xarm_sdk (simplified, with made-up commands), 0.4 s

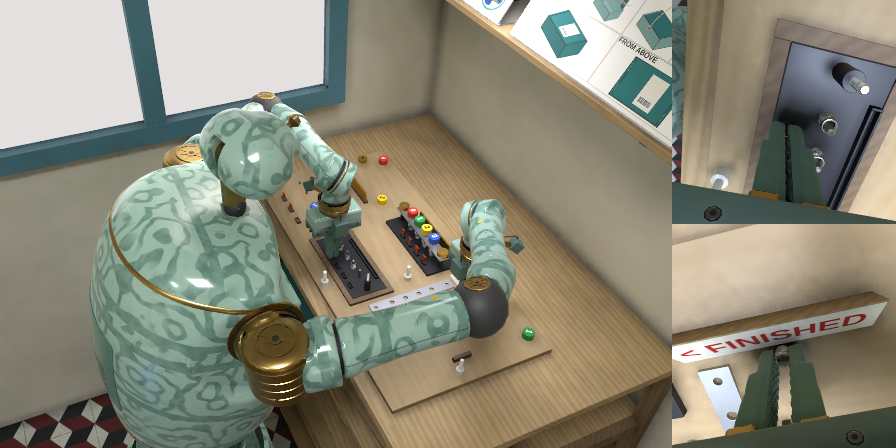R 593 -60 30, -1 -1 -100, 1 -100 1, 10. L 386 167 40, -1 0 -100, 100 0 -1, 2. Base. Camera -89 -834 1080, 33 68 -65, 91 -41 2
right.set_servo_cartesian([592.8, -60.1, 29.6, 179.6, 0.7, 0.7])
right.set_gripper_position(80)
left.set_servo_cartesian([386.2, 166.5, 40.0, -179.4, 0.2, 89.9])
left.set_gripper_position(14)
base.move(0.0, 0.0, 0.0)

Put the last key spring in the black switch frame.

right.set_servo_cartesian([593.9, -62.0, 28.9, 179.6, 0.7, 0.7])
right.set_gripper_position(0)
left.set_servo_cartesian([386.7, 166.1, 38.4, -179.3, 0.2, 89.9])
left.set_gripper_position(2)
base.move(0.0, -0.1, 0.0)
